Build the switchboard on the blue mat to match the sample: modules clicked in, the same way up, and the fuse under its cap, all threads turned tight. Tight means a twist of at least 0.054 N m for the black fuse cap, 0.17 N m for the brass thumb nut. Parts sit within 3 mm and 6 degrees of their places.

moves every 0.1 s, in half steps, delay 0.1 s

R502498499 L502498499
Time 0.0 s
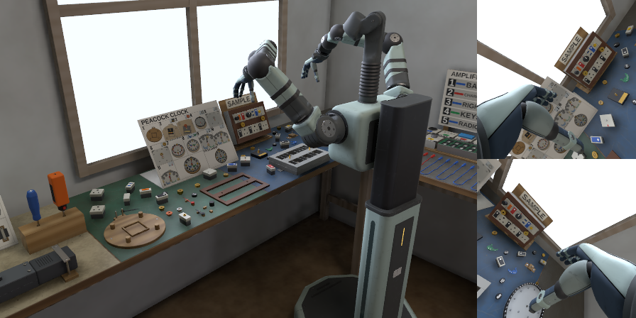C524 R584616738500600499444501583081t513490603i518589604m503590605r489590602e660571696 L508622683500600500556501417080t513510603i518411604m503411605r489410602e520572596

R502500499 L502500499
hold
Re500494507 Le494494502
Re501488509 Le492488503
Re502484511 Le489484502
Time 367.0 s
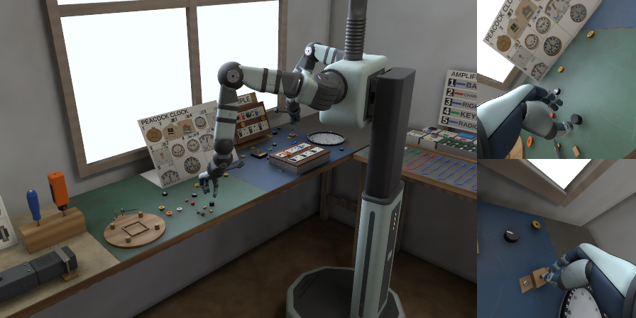C524 R571690779500600500530500595000t513531605i513547606m505537560r492534553e588582732 L472690599500600500567500426032t513483605i520438606m505438605r492466555e497576581

R503436501
R503440501
R503454501
R503470501
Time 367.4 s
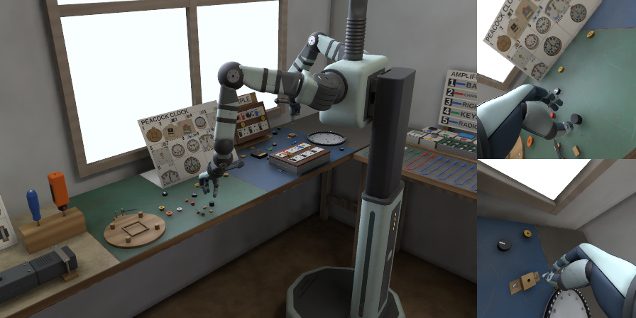C524 R571678780500600500530500595000t513531605i513547606m505537560r492534553e591572731 L472690599500600500568500426032t513483605i520438606m505438605r492466555e497576581

R502484499
hold
hold
hold
R497498485500494500500
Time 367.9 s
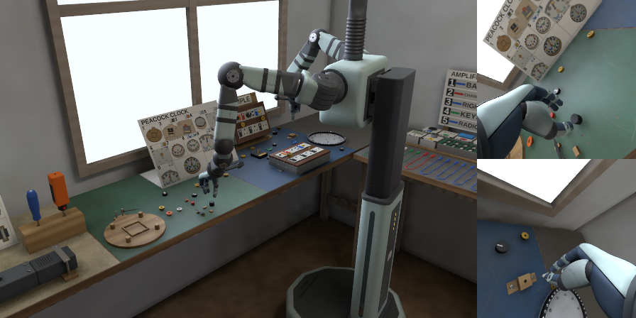C524 R571676780500600500530500595000t513531605i513547606m505537560r492534553e592570731 L472690599500600500568500426032t513483605i520438606m505438605r492466555e497576581

R493496466500488500500
R484494438500480500500
R479494417500474500500
R475494403500470500500
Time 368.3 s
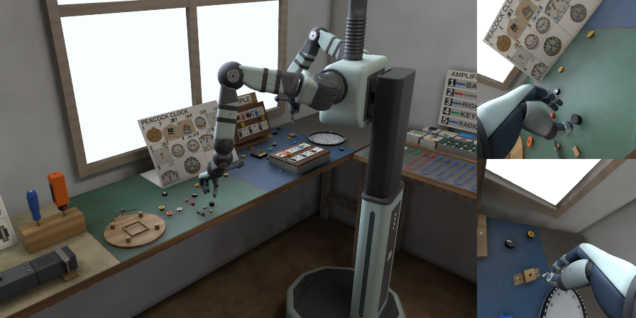C524 R569675770500600500520500598000t513531605i513547606m505537560r492534553e590566728 L472690599500600500567500426032t513483605i520438606m505438605r492466555e497576581

R474498399500468500500
R473500397500466500500
R474500396500466500500
R476500398500468500500 L503498501
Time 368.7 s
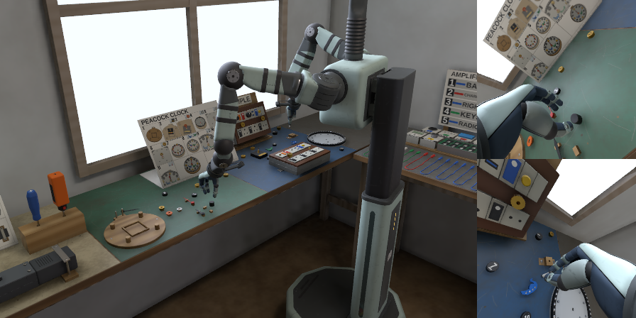C524 R562675746500600501492499600000t513531605i513547606m505537560r492534553e583563720 L472690599500600500568500426032t513483605i520438606m505438605r492466555e497576581

R476500398500468500500e463502460
R474500396499466498500e462502456
R474500399497466499500
R474500399498466501500
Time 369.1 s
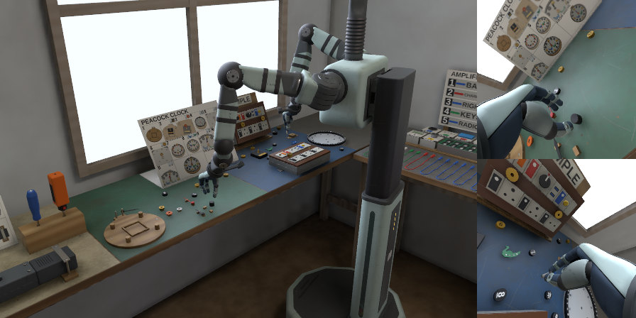C524 R556675727501600500471500596000t513531605i513547606m505537560r492534553e574563710 L472690599500600500567500426032t513483605i520438606m505438605r492466555e497576581

R476500398500468500500
R476502398500468500500
R476504398500468500500e470518450
R476510402498468501500e478538479
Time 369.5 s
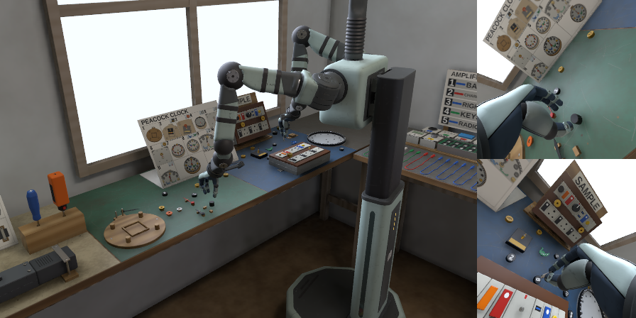C524 R550675705501600500449500586000t513531605i513547606m505537560r492534553e567565696 L472690599500600500568500426032t513483605i520438606m505438605r492466555e497576581

R479516413498470501500e481552501
R483516436498478501500e486550505
R490512458500486500500e488534494
R497506478e494516495
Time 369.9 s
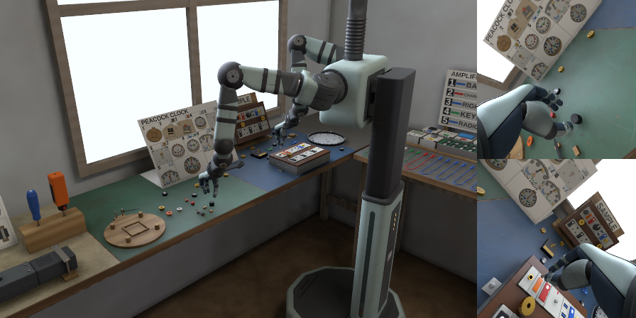C524 R546678689501600500434501575000t513531605i513547606m505537560r492534553e563574695 L472690599500600500567500426032t513483605i520438606m505438605r492466555e497576581

hold
hold
hold
hold
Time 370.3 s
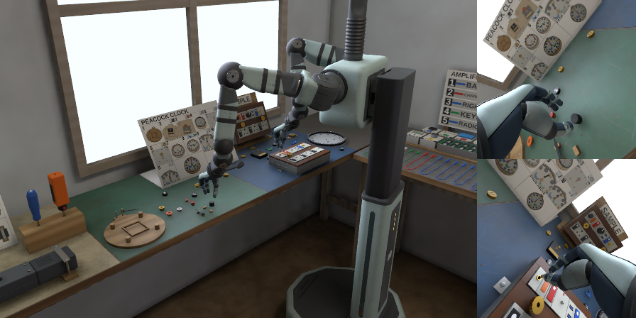C524 R545679687501600500433501574000t513531605i513547606m505537560r492534553e563574695 L472690599500600500568500426032t513483605i520438606m505438605r492466555e497576581

hold
hold
R503498501
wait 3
R503502501
R504506499
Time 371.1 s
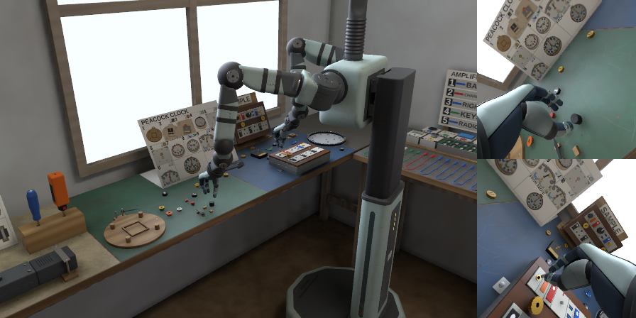C524 R545679687501600500433501574000t513531605i513547606m505537560r492534553e563574695 L472690599500600500568500426032t513483605i520438606m505438605r492466555e497576581

R503512498
R504514495
R505512497
R504508499
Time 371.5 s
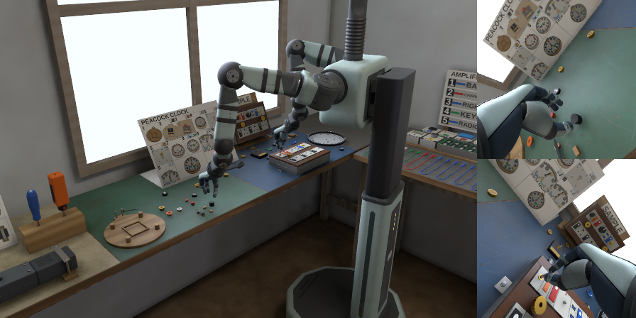C524 R546681686501600500433501574000t513531605i513547606m505537560r492534553e562577694 L472690599500600500568500426032t513483605i520438606m505438605r492466555e497576581

hold
hold
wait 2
R502500499
hold
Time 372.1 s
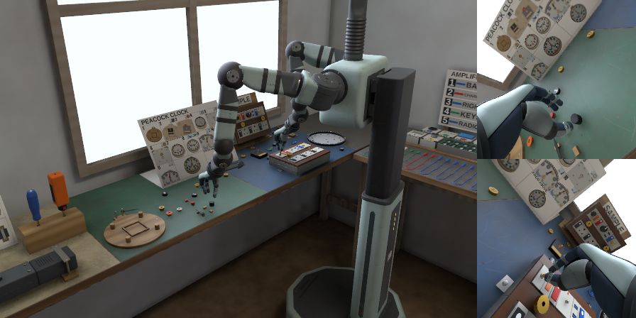C524 R546682686501600500433500574000t513531605i513547606m505537560r492534553e562577694 L472690599500600500567500426032t513483605i520438606m505438605r492466555e497576581

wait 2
R503500501
R503502501
R504502502
R502502503
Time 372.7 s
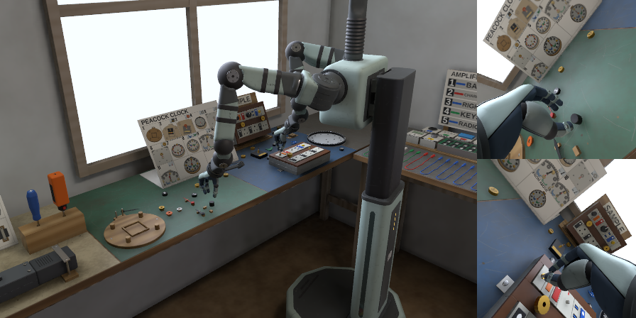C524 R545683686501600500433500574000t513531605i513547606m505537560r492534553e562578694 L472690599500600500567500426032t513483605i520438606m505438605r492466555e497576581

hold
R503502501
hold
R503502501
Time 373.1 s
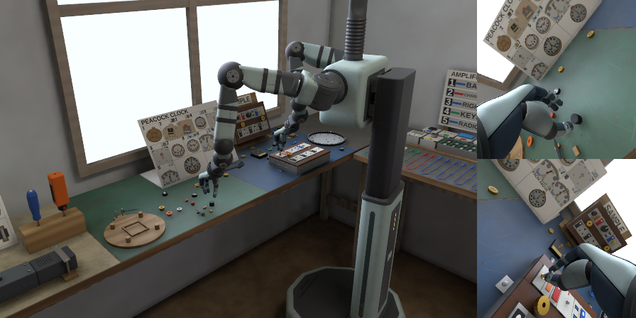C524 R546683687501600500433501574000t513532605i513547606m505537560r492534553e562578694 L472690599500600500568500426032t513483605i520438606m505438605r492466555e497576581

R503504501
hold
hold
hold
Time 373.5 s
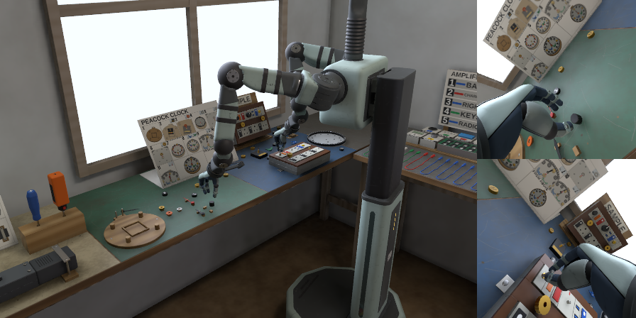C524 R546684687501600500433501574000t513532605i513547606m505537560r492534553e562579694 L472690599500600500568500426032t513483605i520438606m505438605r492466555e497576581

hold
R503496501
R503494501
R503492501
